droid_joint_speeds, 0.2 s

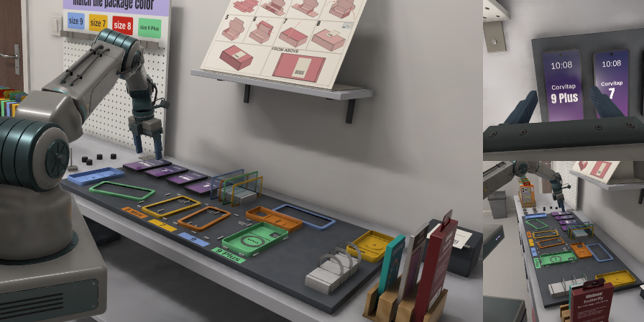R joints -51 61 16 55 -25 57 46, 460 599 830, 19 9 -98, 41 -91 0, 85. Torso joints 454. Base. Camera 16 -801 1223, 48 84 -26, 88 -47 9

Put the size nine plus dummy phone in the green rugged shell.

[-0.01, 0.08, -0.03, 0.03, -0.02, -0.11, 0.03, 0.23, 0.000, 0.000, 0.000, 0.00]
